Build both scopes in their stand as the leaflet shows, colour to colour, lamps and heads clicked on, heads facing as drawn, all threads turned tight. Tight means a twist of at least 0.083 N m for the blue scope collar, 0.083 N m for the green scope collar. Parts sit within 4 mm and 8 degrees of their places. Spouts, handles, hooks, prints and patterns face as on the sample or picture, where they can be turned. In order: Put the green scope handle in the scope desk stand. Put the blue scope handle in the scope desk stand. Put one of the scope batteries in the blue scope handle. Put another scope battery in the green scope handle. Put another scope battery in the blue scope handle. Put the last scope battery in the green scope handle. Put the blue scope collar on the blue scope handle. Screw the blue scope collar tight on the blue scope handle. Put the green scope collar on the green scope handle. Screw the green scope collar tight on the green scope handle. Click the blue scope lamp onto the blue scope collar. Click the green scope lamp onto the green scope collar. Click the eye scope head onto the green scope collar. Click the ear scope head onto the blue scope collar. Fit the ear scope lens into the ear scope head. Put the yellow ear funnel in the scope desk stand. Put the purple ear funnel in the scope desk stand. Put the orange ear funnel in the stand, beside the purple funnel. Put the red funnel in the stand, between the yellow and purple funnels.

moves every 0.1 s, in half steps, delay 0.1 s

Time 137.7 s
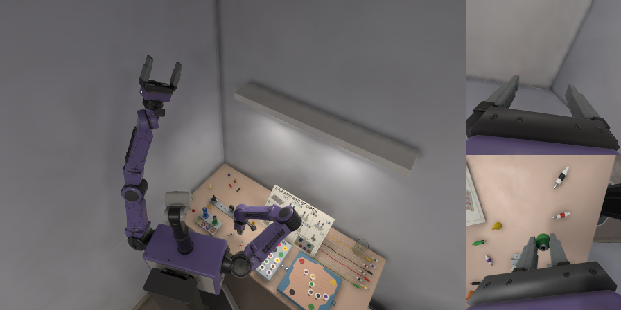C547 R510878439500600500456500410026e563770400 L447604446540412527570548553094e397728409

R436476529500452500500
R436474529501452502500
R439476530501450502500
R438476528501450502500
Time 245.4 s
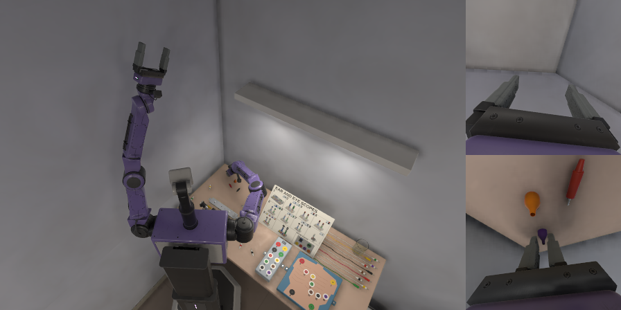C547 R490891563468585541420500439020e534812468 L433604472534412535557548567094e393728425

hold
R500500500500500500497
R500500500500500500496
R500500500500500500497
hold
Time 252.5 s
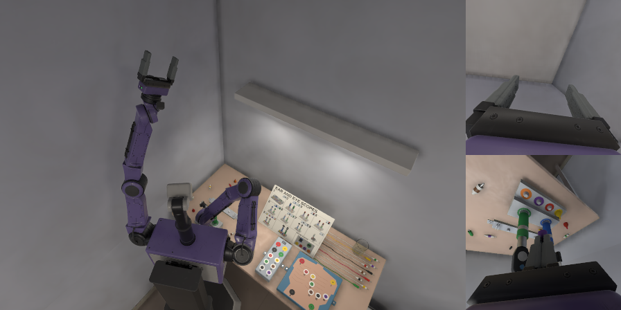C547 R458863453494585552401500488005e517754430 L443604455538412530566548558094e396728415

R498592496
R499566498
R499538498
R502518499
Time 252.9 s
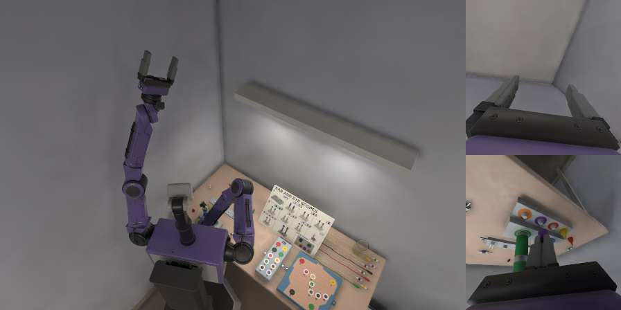C547 R458880452493585552401500487005e510766438 L443604455538412530566548558094e396728415

hold
hold
R500500500
hold
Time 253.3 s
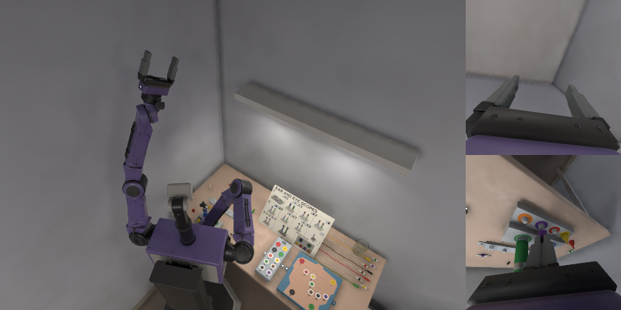C547 R458882452493585552401500487005e510768439 L443604455538412530566548558094e396728415

hold
R500502500
R502504499497500499500
R501506497
R501508497496500497500
R501508497497500499500
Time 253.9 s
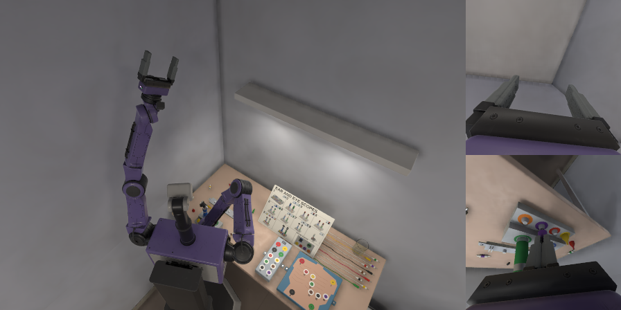C547 R458883452493586551401500487005e510768439 L443604455538412530566548558094e396728415

R502510499497500499500
R502512499
R500514500
R500514500
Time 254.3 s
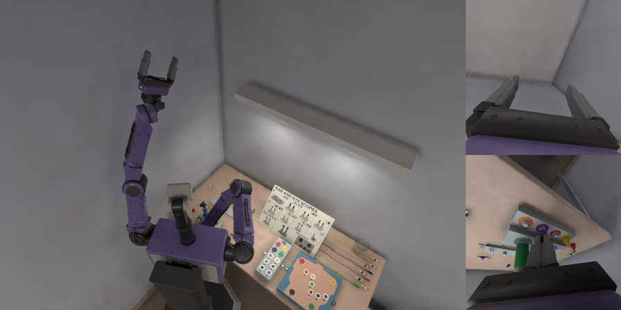C547 R458885452494587550401500487005e509769439 L443604455538412530566548558094e396728415

R500514500
R500510500
hold
hold
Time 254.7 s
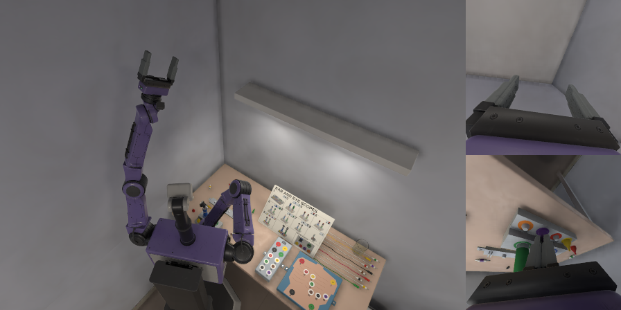C547 R458887452494587550401500487005e509771440 L443604455538412530566548558094e396728415

R500504500498500501515
hold
hold
hold
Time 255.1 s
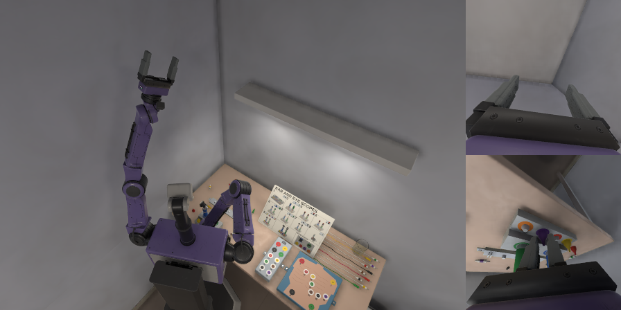C547 R458887452494587549401500487020e509772440 L443604455538412530566548558094e396728415

hold
hold
R500476500
R500450500
R500412500
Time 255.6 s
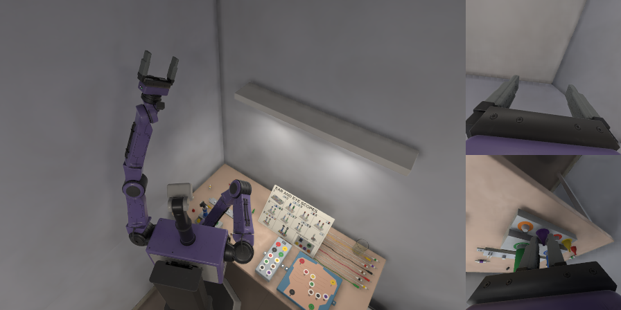C547 R458887452494587549401500487020e509771440 L443604455538412530566548558094e396728415

R499384498
R500364500
R500356500e558404426
R501356502e567416422 Le498500501
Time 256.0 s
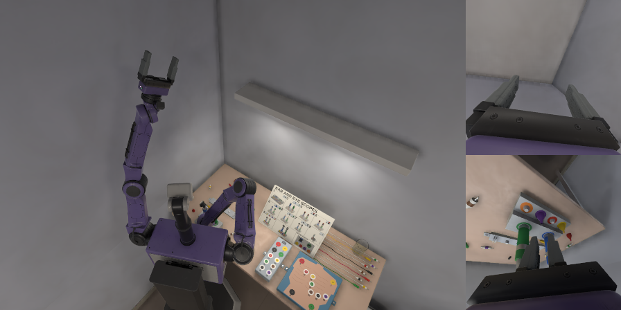C547 R458870452494587549401500487020e515757433 L443604455538412530566548558094e396728415

R504360512e573434423
R517386541e577462441
R532418574502500499500e577492466
R545466603e566524497
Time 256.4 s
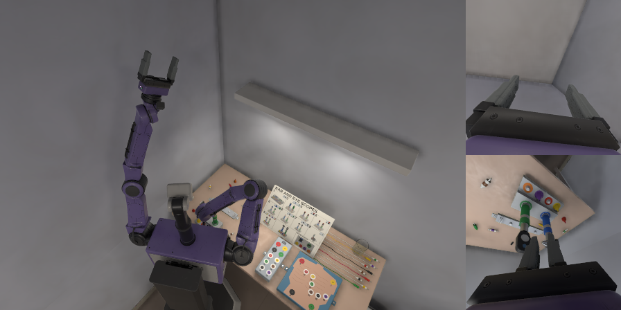C547 R459848454493587549401500487020e526745421 L443604455538412530566548558094e396728415

R554506619e555544518
R557534626e543556534 Le502500499
R559546625e536560538
R559550625e529562537
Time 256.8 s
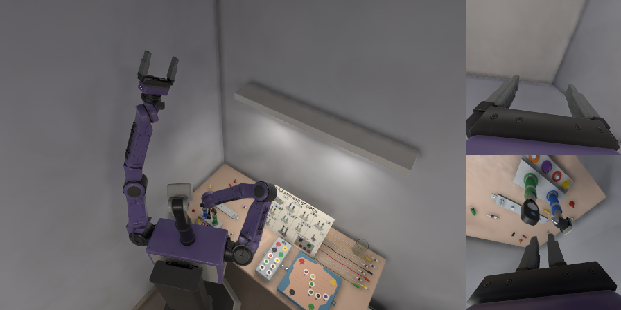C547 R467845471494587549401500487020e536751422 L443604455538412530566548558094e397728414

R559552625e524562537
R559552625504500500500e517564536
R559552625e511566535
R557552626e507568535
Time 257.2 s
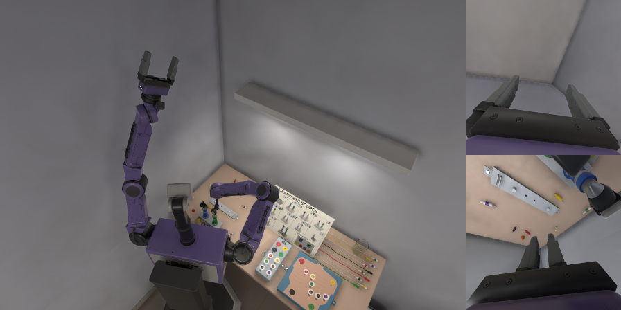C547 R477854494494586550401500487020e541764430 L443604455538412530566548558094e396728415

R557552626e501570536
R557550626e496574536
R557550626e489578535
R557550626e483586536
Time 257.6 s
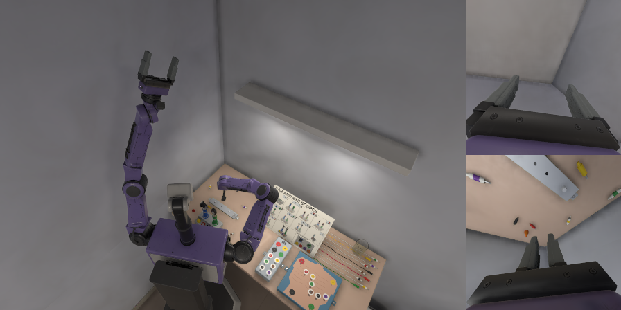C547 R485862512494586550401500487020e541772434 L443604455538412530566548558094e396728415

R555552625503500501500e475592534
R555552625504500500500e463602533
R553554621e451612531
R546560605
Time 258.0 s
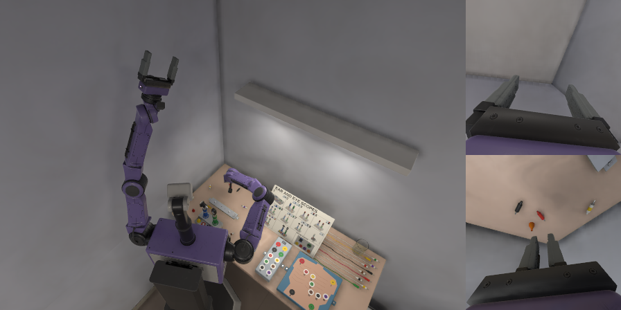C547 R495870533494586551401500487020e537787440 L443604455538412530566548558094e396728415

R538566580
R522562547
R509552522
R502534508
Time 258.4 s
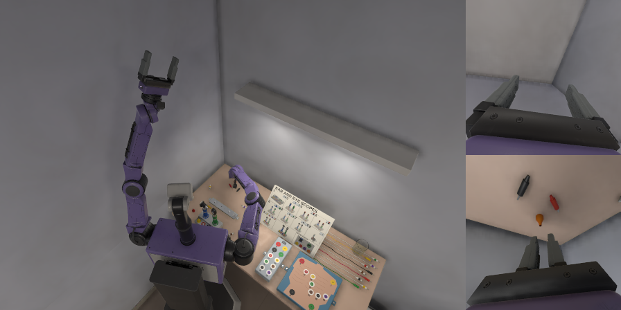C547 R502880547494586551401501487020e528804443 L443604455538412530566548558094e396728415

hold
R498506501
hold
hold
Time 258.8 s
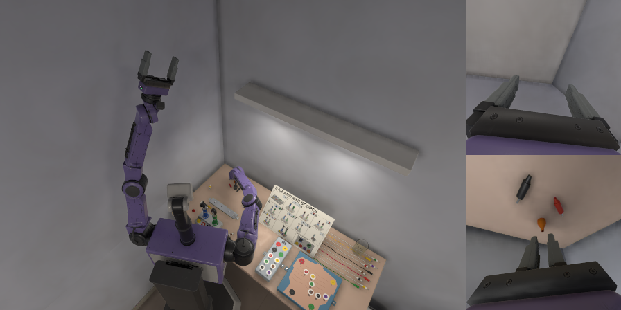C547 R502884548494585552401501487020e525808443 L443604455538412530566548558094e396728415

hold
hold
R499520498
R499538498
R501546497
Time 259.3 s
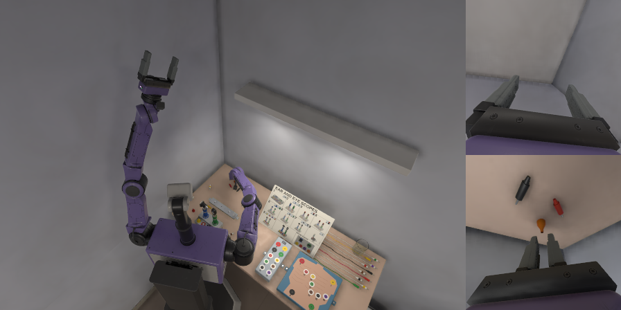C547 R502885548494585552401501487020e525808443 L443604455538412530566548558094e396728415

R502536499
R500522500
hold
hold
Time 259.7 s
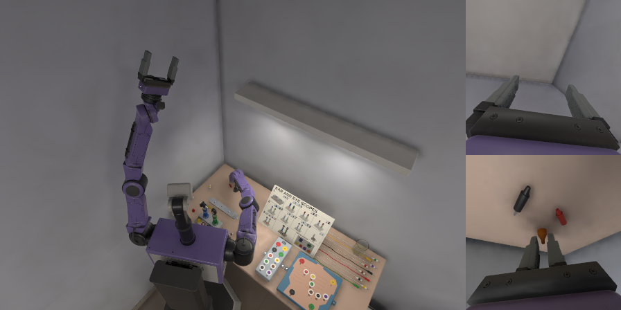C547 R502891548494585552401501487020e522813443 L443604455538412530566548558094e396728415

hold
hold
R500500500500500500497
hold
R500500500500500500497
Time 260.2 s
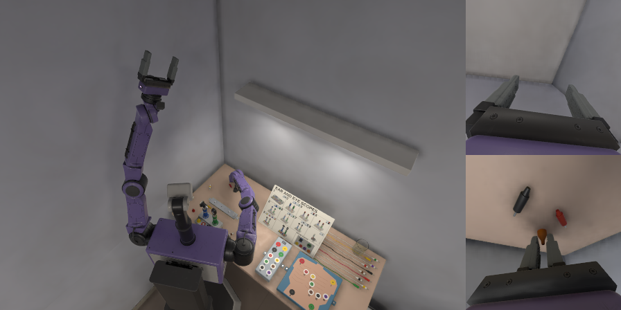C547 R502891548494585552401501487017e521814443 L443604455538412530566548558094e396728415

hold
R500500500500500500497
hold
R499500498500500500497
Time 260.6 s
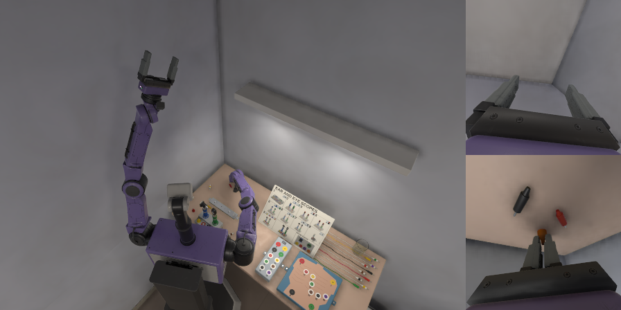C547 R502891548494585552401501487011e521814443 L443604455538412530566548558094e396728415

hold
R502500499500500500497
hold
hold
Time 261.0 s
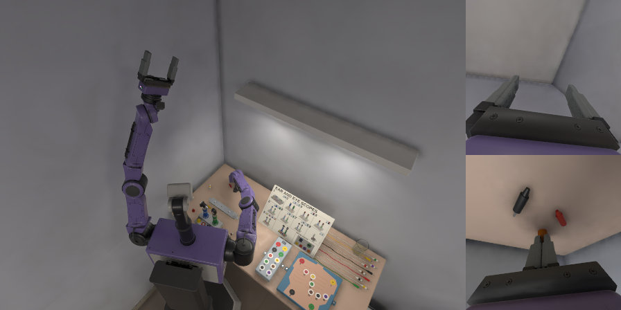C547 R502891548494585552401501487005e521813443 L443604455538412530566548558094e396728415

R500500500
hold
R500500500500500500508
hold
hold
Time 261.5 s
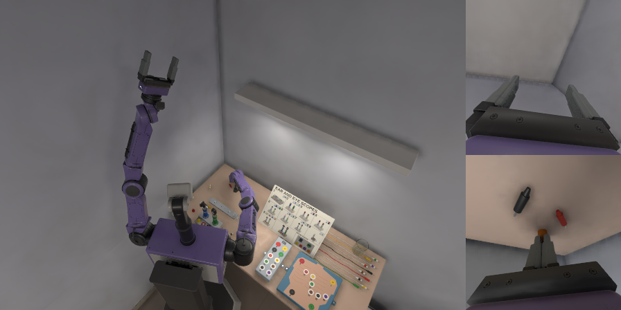C547 R502891548494585552401500487006e521814443 L443604455538412530566548558094e396728415

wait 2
R498482496
R494464489500498500500
R480456463500496500500
R468460431500492500500e577414491
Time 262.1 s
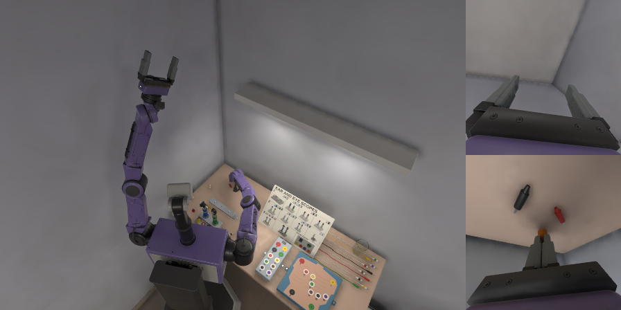C547 R501888547494585552401501487006e523811443 L443604455538412530566548558094e396728415

R459472406498490501500
R456482395498488501500
R458488398498490501500
R463492409498490501500
